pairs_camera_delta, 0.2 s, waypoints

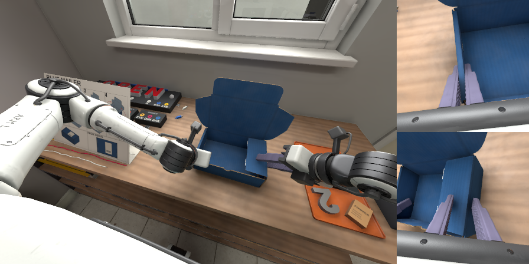R 234 101 479, -27 12 95, 82 54 17, 38. L 0 88 565, 19 13 97, 95 22 -22, 9. Base. Camera 1276, 0 -70 -71

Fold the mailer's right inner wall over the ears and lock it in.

R: position x=-4 y=+3 z=+5 rotation rx=+0.0 ry=+1.6 rz=-0.9 grip=+12 | L: position x=-1 y=+4 z=+3 rotation rx=-0.7 ry=-0.3 rz=+0.1 grip=-9 | base forward=+0 left=+0 turn_left=+0.0
